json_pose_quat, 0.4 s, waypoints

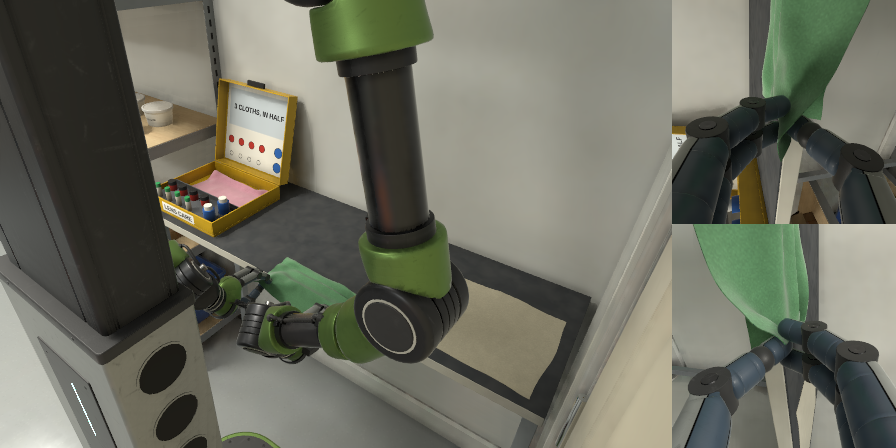R 284 -68 16, 96 0 -27, 27 0 96, 0, tips 0 -3 146, 12 4 148, -12 3 146. L 283 131 16, 96 0 -27, -27 0 -96, 0, tips 0 5 146, 12 -4 146, -12 -6 148. Base. Camera -290 -486 718, 68 49 -54, 59 -81 2
{"right": {"position": [0.284, -0.068, 0.016], "rotation": [0.428, 0.564, 0.562, 0.428], "gripper": 0.000, "thumb": [0.000, -0.003, 0.146], "index": [0.012, 0.004, 0.148], "middle": [-0.012, 0.003, 0.146]}, "left": {"position": [0.283, 0.131, 0.016], "rotation": [0.427, -0.563, 0.564, -0.428], "gripper": 0.000, "thumb": [0.000, 0.005, 0.146], "index": [0.012, -0.004, 0.146], "middle": [-0.012, -0.006, 0.148]}, "base": [0.000, 0.000, 0.000]}

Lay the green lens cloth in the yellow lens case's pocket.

{"right": {"position": [0.356, -0.055, 0.158], "rotation": [0.409, 0.578, 0.579, 0.406], "thumb": [0.000, 0.014, 0.136], "index": [0.012, -0.012, 0.140], "middle": [-0.012, -0.007, 0.141]}, "left": {"position": [0.355, 0.152, 0.156], "rotation": [0.405, -0.579, 0.579, -0.408], "thumb": [0.000, -0.013, 0.136], "index": [0.012, 0.008, 0.141], "middle": [-0.012, 0.011, 0.140]}}
